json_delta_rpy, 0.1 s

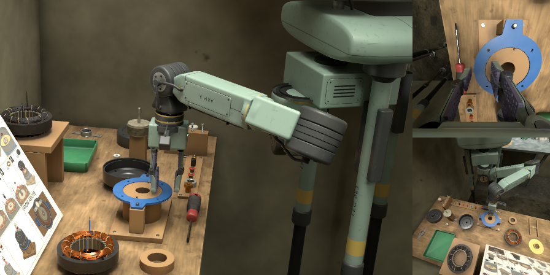R 548 16 101, 0 0 -100, 93 -38 0, 37. Base. Camera 946 1387 768, -31 -88 -36, -95 31 6

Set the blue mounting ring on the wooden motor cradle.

{"arm": {"position": {"x": 0.3, "y": -13.8, "z": 4.5}, "rotation": {"roll": -0.1, "pitch": 0.0, "yaw": -2.3}}}
